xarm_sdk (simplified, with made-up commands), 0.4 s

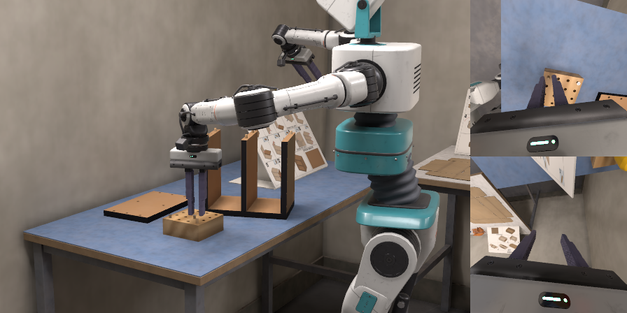R 399 -760 327, -36 -61 -71, 86 -51 1, 66. L 455 301 82, 0 0 -100, 99 12 0, 18. Base. Camera -254 1935 605, 34 -92 -21, -94 -34 0
right.set_servo_cartesian([398.8, -760.3, 326.7, 179.4, 44.7, 58.6])
right.set_gripper_position(437)
left.set_servo_cartesian([455.2, 300.9, 81.8, 179.9, 0.1, 97.1])
left.set_gripper_position(120)
base.move(0.0, 0.0, 0.0)

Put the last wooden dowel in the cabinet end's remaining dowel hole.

right.set_servo_cartesian([398.9, -760.2, 326.6, 179.4, 44.7, 58.6])
left.set_servo_cartesian([454.7, 300.2, 64.9, 180.0, 0.1, 97.1])
left.set_gripper_position(0)
base.move(0.0, 0.1, 0.0)
